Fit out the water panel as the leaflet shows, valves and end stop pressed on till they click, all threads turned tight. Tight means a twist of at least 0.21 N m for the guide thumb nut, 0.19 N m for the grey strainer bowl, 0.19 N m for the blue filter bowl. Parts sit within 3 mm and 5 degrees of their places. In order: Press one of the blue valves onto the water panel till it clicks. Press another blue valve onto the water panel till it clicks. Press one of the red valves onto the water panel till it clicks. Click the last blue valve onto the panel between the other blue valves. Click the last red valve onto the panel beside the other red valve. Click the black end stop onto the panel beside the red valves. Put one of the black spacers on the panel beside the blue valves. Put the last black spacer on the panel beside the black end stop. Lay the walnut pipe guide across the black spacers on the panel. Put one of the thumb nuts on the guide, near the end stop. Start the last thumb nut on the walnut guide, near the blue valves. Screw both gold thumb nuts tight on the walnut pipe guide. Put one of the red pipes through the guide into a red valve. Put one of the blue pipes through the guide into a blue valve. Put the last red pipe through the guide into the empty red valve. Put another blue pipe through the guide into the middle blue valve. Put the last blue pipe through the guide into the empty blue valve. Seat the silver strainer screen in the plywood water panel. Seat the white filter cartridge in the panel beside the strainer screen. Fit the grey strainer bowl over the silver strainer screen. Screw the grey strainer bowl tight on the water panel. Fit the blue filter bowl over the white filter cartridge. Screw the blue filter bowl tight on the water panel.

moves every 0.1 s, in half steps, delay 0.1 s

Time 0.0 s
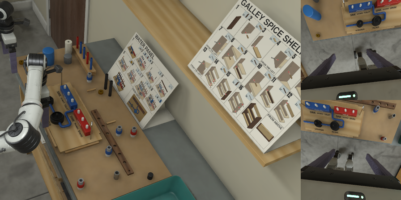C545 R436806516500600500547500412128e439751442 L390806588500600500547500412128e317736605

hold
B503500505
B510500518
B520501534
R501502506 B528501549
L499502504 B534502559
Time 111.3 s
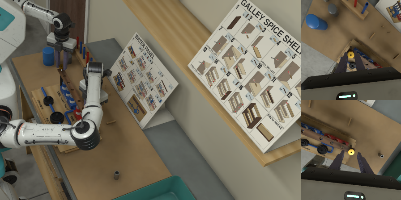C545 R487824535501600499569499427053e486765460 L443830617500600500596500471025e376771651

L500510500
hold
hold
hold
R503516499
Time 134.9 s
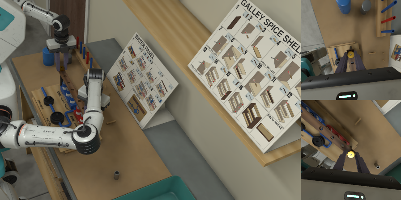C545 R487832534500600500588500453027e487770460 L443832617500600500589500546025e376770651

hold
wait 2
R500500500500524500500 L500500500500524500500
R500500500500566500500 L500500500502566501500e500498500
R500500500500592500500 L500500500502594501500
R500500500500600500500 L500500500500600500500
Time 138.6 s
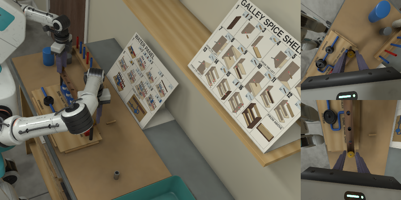C545 R487832535500600500596500529038e478747462 L443832617500600500530500595037e378779652

R500502500500476500500 L500502500500476500500
R500500500500436500500 L500502500500434500500
R500500500499408502500e508514498 L500500500500406500500e497492501
R500500500499398502500 L500500500500400500500
R500500500500398500500 L500500500500398500500
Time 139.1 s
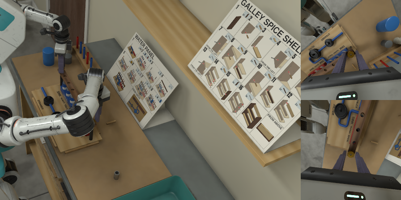C545 R487832535500600500575500566038e480750462 L443832617500600500488500599037e378779652

R500500500500398500500 L500500500500398500500
R500500500500398500500 L500500500500398500500e495492502
R500500500500398500500 L500500500500398500500
R500500500500398500500 L500500500500398500500
R500502500499400502500e504512497 L500500500500398500500e497492501
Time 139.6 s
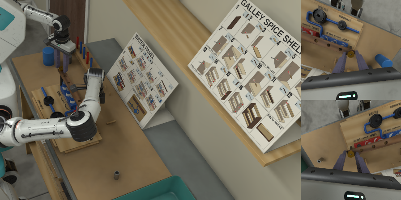C545 R488832535501600500486500599038e482755460 L443832617500600500411500545037e378777652

R500502500499400502500 L500500500500398500500
R500500500500398500500 L500498500500400500500
R500498500502398501500 L498500499500400500500
R500500500499398502500e504512497 L500500500500398500500e497490501
R500500500500398500500 L500500500500398500500
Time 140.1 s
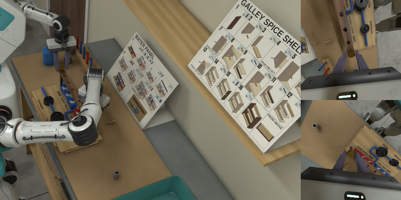C545 R487832535500600500410500544038e484760460 L443832616500600500413500451037e377776652

R500500500500398500500 L500500500498398499500
R500500500499398502500 L500500500498398499500
R500500500499398502500e504508502 L500500500499398502500e498490499
R500500500500400500500 L500500500499398502500
R500500500500400500500 L500500500500398500500
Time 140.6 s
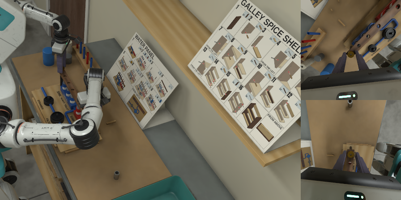C545 R488832535500600500419500441038e485764460 L443832617500600500503500400037e377773652

R500502500499398502500 L500500500500398500500
R500500500499398502500e502508501 L500500500500400500500e498488499
R500500500500398500500 L500500500500400500500
R500498500500398500500 L500498500500398500500
R500500500499398502500 L500500500498398499500
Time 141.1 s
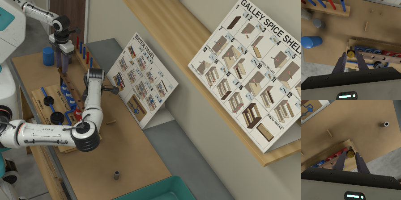C545 R487832535501600500494500400038e486766460 L443832617500600500579500438037e376772651

R500502500499398502500e502508501 L500500500498398499500e496490500
R500500500500398500500 L500500500500398500500
R500500500500398500500 L500500500500398500500
R500500500500422500500 L500500500500422500500
R500500500500464500500 L500500500500464500500
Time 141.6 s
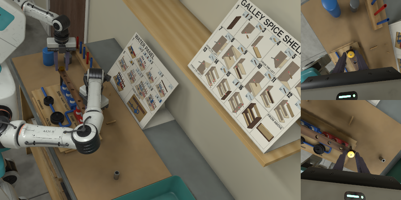C545 R487832535500600500584500446038e487770460 L443832617500600500592500538037e376770651

hold
hold
hold
R500500500500500500462 L500500500500500500463
hold
hold
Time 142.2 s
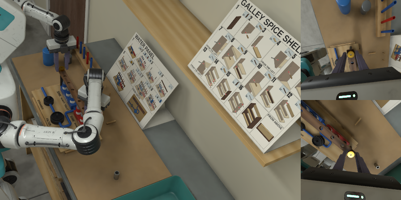C545 R487832535500600500588500453038e487770460 L443832617500600500589500546037e376770651

hold
hold
hold
R500500500500524500500 L500500500500524500500
R500500500500568500500e497488501 L500500500500568500500e497500501
R500500500500596500500 L500500500500596500500
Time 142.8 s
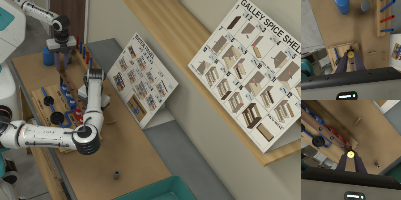C545 R487832534500600500585500447027e487770460 L443832617500600500592500540025e376770651

R500500500500602500500 L500500500500604500500
R500500500500604500500 L500500500500604500500
R500500500500604500500e497484501 L500500500500604500500e500504500
R500500500499604497500 L500500500500604500500
R500500500499604497500 L500500500500606500500
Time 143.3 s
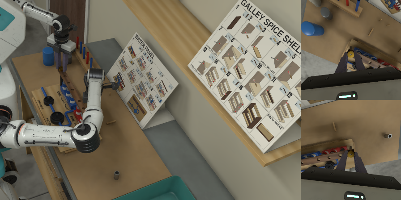C545 R487832535500600500494500400027e486766460 L443832617500600500579500438025e376772652

R500500500500604500500 L500500500500606500500
R500500500500604500500e496486500 L500500500500604500500e500502500
R500500500500604500500 L500500500500604500500
R500500500500604500500 L500500500500606500500
R500500500501602498500 L500500500501606498500
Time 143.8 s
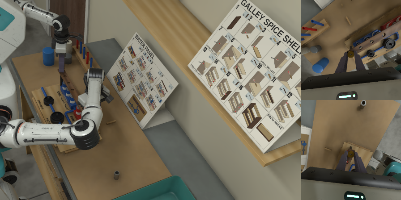C545 R487832535500600500418500443027e485764460 L443832617500600500500500400025e377774652

R500500500501602498500e494482499 L500500500501604498500e500502500
R501500498501604498500 L500500500500604500500
R500500500499604497500 L500500500500606500500
R500500500498604499500 L500500500501606498500
R500500500500604500500e493480501 L500500500501604498500e500502500
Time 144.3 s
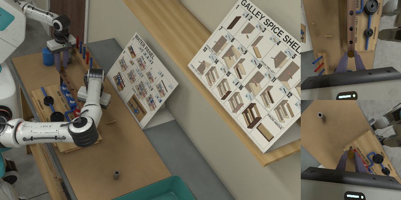C545 R488832535500600500411500546027e484759460 L443832617500600500410500456025e377777652

R500500500501604498500 L500500500501604498500
R498498499501604498500 L500500500501606498500
R498498499498604499500 L500500500501606498500
R500500500498604499500 L500500500501606498500e500502500
R500500500498582499500 L500500500500606500500
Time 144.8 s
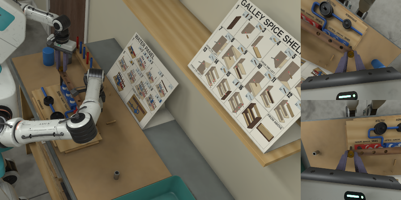C545 R487832535500600500481500598025e482756460 L443832617500600500410500544025e378778652

R500498500500540500500 L500500500500606500500
R500500500500512500500 L500500500500584500500
L498500499500542500500
hold
hold
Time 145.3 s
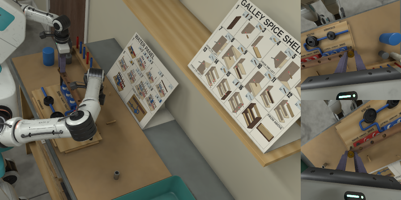C545 R487832535500600500517500599025e482754461 L443832617500600500466500594027e378779652

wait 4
L498500499
hold
L498500499500502500500
hold
R501500498500514500500 L498500499500516500500
R501500498500538500500 L498500499500538500500e497496501
R500500500500544500500 L499500502500540500500
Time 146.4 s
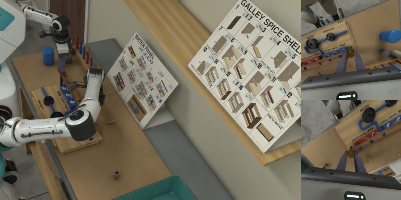C545 R487832535500600500524500597025e482754461 L442832616500600500474500597027e378779652

L500500500500522500500
R500498500498508499500
hold
hold
hold
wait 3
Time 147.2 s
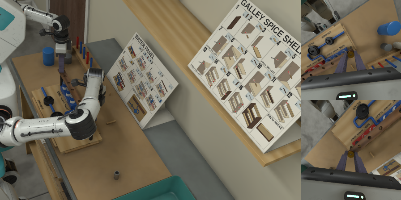C545 R487832535500600499538500592026e481753461 L442832617500600500488500599027e377779652

R501498498500526500500 L500500500500526500500
R501498498500546500500 L500500500500546500500
R500498500500536500500e493488501 L500500500500532500500
hold
L500500500500502500500
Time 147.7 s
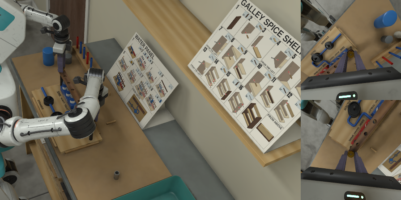C545 R488832535500600500558500582027e480751461 L442832617500600500510500599026e378780652

hold
hold
R500498500500526500500 L500500500500524500500
R500498500500546500500 L500500500500544500500
R498498499500532500500 L498500499500532500500
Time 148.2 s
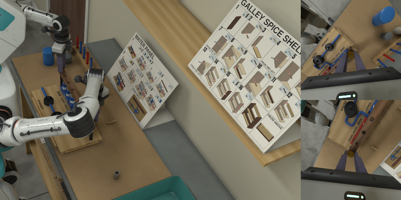C545 R488832535500600500568500573027e480751461 L443832617500600500522500598026e378780652

L498500499500514500500
R500498500500502500500
hold
R500498500500504500500
R500498500500524500500
